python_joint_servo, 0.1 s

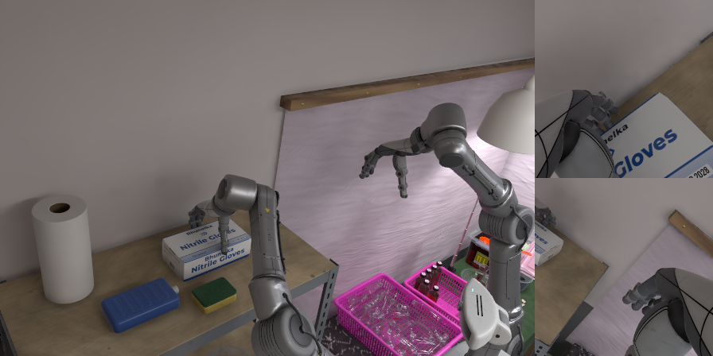R joints 166 33 -96 50 127 -107 53, 426 22 273, 0 0 -100, 100 0 0, 104, tips 9 -10 133, 25 112 135, 7 113 135, -11 113 131. L joints 131 69 -97 72 106 -81 28, 691 361 61, 1 0 -100, -100 2 -1, 104, tips 7 21 127, 25 -131 123, 8 -110 132, -11 -109 129. Torso joints 930. Camera -140 947 805, 65 -60 -47, -63 -77 11
right.servo_j([2.891, 0.579, -1.680, 0.880, 2.222, -1.863, 0.928])
right.gripper.move(0.104)
right.move_thumb(0.009, -0.010, 0.133)
right.move_index(0.025, 0.112, 0.135)
right.move_middle(0.007, 0.113, 0.135)
right.move_ring(-0.011, 0.113, 0.131)
left.servo_j([2.288, 1.212, -1.697, 1.260, 1.857, -1.407, 0.481])
left.gripper.move(0.104)
left.move_thumb(0.007, 0.021, 0.127)
left.move_index(0.025, -0.131, 0.123)
left.move_middle(0.008, -0.110, 0.132)
left.move_ring(-0.011, -0.109, 0.129)
torso.move(0.930)

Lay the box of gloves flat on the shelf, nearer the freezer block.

right.servo_j([2.891, 0.580, -1.680, 0.881, 2.223, -1.863, 0.929])
left.servo_j([2.289, 1.211, -1.695, 1.256, 1.857, -1.411, 0.478])
left.move_thumb(0.007, 0.022, 0.127)
left.move_ring(-0.011, -0.110, 0.129)
